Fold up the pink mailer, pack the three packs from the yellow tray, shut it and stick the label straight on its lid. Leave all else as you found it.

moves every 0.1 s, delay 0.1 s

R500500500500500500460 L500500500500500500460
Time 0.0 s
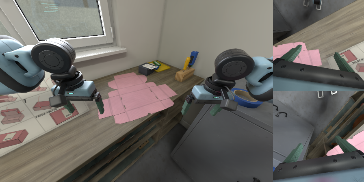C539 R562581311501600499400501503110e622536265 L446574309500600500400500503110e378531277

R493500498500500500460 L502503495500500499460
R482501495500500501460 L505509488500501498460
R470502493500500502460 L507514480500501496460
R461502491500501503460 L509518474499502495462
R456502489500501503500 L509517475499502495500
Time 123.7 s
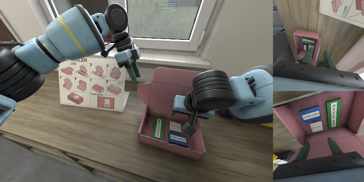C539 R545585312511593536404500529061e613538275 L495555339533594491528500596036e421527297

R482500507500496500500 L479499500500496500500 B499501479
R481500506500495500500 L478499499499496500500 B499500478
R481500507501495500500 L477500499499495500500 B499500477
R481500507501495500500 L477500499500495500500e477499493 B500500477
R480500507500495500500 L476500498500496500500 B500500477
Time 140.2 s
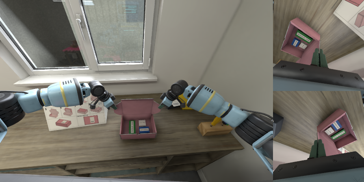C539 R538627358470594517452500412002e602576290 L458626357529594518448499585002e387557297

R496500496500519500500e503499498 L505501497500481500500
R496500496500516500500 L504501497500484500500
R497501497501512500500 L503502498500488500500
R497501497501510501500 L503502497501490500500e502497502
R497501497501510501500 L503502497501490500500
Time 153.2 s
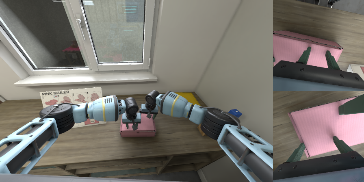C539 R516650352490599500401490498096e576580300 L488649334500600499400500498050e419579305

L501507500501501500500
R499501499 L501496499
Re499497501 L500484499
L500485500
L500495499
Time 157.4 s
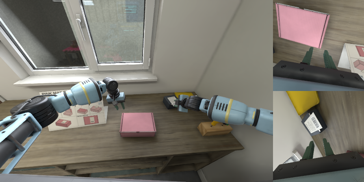C539 R574634376492572569488568428030e619564281 L466630359517599500401517499036e405569304

R526515509509485493500
R525518509508485493500
R520517507506489495500
R513512505505493497500
R506507503503496499500
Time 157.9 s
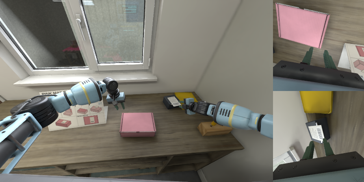C539 R587642380482563576513578439030e620566278 L466630359517599500401517499036e405569304

R502502501
hold
R501500500
L500500500
hold
hold
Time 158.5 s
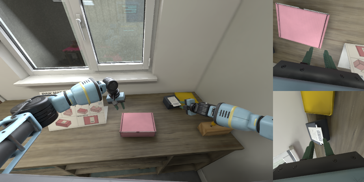C539 R588643381480561576515579440030e620568278 L466630359517599500401517499036e405569304

hold
R500499500
L500499500
R500499500
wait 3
R498513506
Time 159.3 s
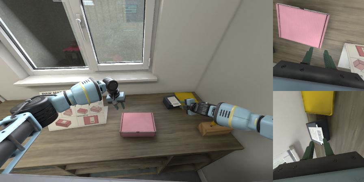C539 R588643381480561576515579440030e620568278 L466629359517599500401517499036e405569304

R496524512500499500500
R494524518
R495513520500500500490
R496503514
R499496506500501499489
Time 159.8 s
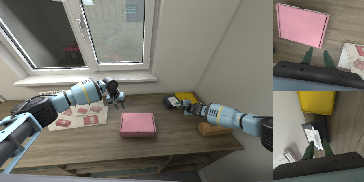C539 R586651388479561576515579440022e611573285 L466629359517599500401517499036e405569304

R500494502 L500500500
R500493501500500500496
R500493501
R500495501500500500495
R500498500
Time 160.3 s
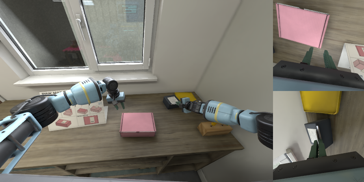C539 R586648390480561576515579441004e610570287 L466629359517599500401517499036e405569304

R500498499
R500493500
R500484500
R500471500
R498464498
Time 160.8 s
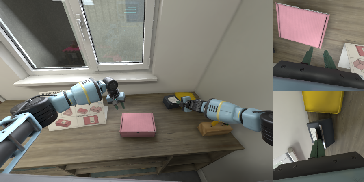C539 R586644390480561576515579440000e612567286 L466629359517599500401517499036e405569304

R492461493
R483464487500501500500
R471477482500502500500
R461491479501503500500
R456498478501504500500
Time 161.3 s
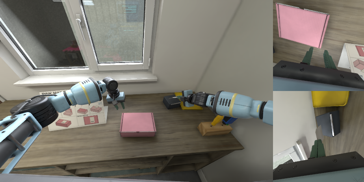C539 R578626385481561577514579440000e619556282 L466629360517599500401517499036e405569304

R455500478501504501500
R455501477501503501500e492513505
R456502477501503500500e488512509
R456502477501503500500e484512511
R455503477501504500500e481514513
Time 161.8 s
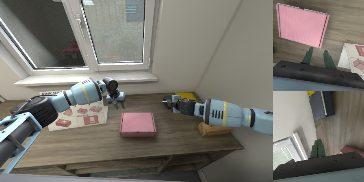C539 R554626372487560579510580441000e616564283 L466629360517599500401517499036e405569304

R455502478501504500500e478514514
R455503477501503500500e475515515
R456500478501503501500e472514515
R456503476501504501500e468515516
R456502477501504500500
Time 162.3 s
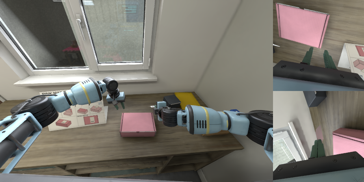C539 R530627360491558581506581442000e603572291 L466629360517599500401517499036e405569304

R456503477501503500500
R456501477501503500500
R457502477501504500500
R466501483e464509507
R478501489500502500500
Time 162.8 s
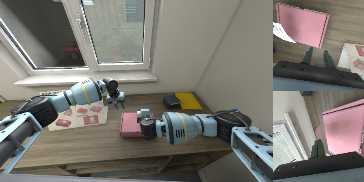C539 R505628347497556583501583444000e582581298 L466629359517599500401517499036e405569304

R489500495
hold
R500500500
hold
hold
R498508497
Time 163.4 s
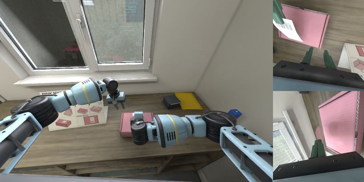C539 R499628344498556583500583444000e575582299 L466629360517599500401517499036e405569304

R497516495 L501501500
R498522492 L509506501499500501500
R499523491 L518511502499500503500
R501526490 L527517502498500504500
R501525491 L532520502498500505500
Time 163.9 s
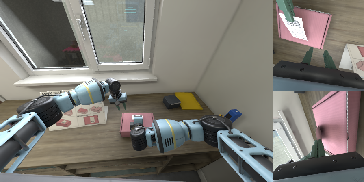C539 R498637341498556583500583444000e574588297 L470632360515599499401515499036e410570306

R500522493e496509495 L534522501498501506500
R500518494e496507497 L533521500498501506500
R500511496 L533522496498500506500
L532522493498500506500
L525515494499500504500
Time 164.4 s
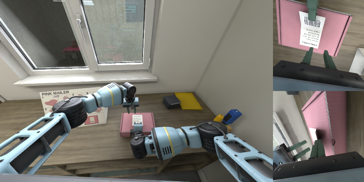C539 R499647337498556583500583444000e573593294 L488644360505600494400504499036e435574308

R500500500 L517512496500500503500
L508511498
R500500500500500500514 L503510499
R500498501 L499506500
R500495499 L500502500
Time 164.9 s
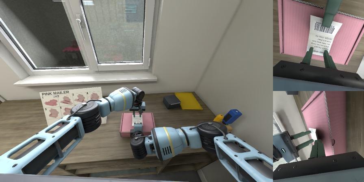C539 R499647337498556583500583444005e573593294 L496651358500600493400499499036e448577306

R500491491
R503488482500500500516
R519486480
R536484482499500500532e535489497
R545481488496500500500e544481496
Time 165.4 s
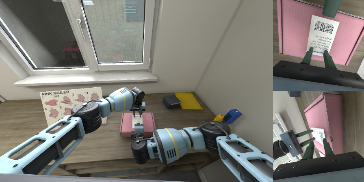C539 R502642331498556583500583444030e577592293 L496651358500600493400500499036e448577306

R545479495493500499500e547476494
R545478501491500499500e547471491
R544478504489500500500e547468488 L500501499
R544477505489500500500e545466485 L500495490e484497504
R542478504489500500500e541467482 L500491480e474496506
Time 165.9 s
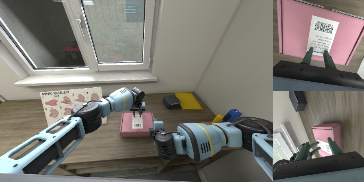C539 R526631328498567574501574433060e602578289 L496651358500600493400500499036e448577306

R534481503491500500500e531473483 L499497484
R523488502494500500500 L500507489
R512495502 L500503485
L500493479
L499498483
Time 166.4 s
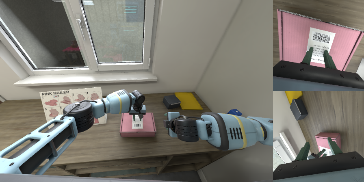C539 R542623330498577564501564423060e617566281 L496651349500600493400499499036e438577307

L499508489
L501503485
L501492479
L500498483
L500508491
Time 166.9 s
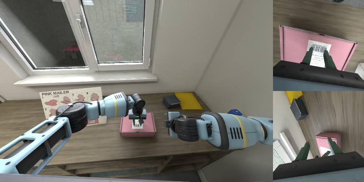C539 R542622330498576564501564424060e617566281 L496649340500600494400499499036e431578306

L500500497
R500500500 L497484500499500500524
L483474505501500500500e480484504
L468473508502500500500e467482503
L460473510502500500500e462483500
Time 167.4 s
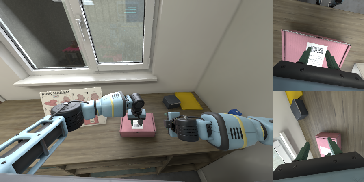C539 R542622330498576565501565424060e617566282 L493645338500600494400499499056e427576307

L460473510502500500500e463484498
L460471511502500500500e464483496
L462473510502500500500e467484494
L470479508502500500500
L480487505
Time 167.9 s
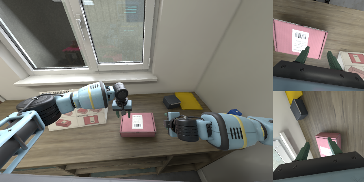C539 R542622330498576564501565424060e617566282 L472629344500600499400500499060e407567305

L490494503
L497497502
hold
hold
hold
